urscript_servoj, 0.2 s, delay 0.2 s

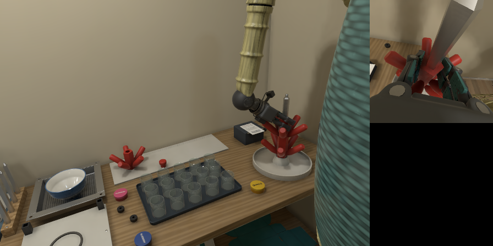R joints 122 17 1 118 -74 -65 0, 495 -470 212, -41 -71 -58, -87 50 0, 42. Torso joints 819. Camera 72 430 673, 70 -58 -42, -67 -74 -9
servoj([2.1244, 0.2923, 0.0186, 2.0593, -1.2923, -1.1302, 0.0030])
rq_move(160)
set_torso([0.819])

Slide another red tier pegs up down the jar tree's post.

rq_move(136)
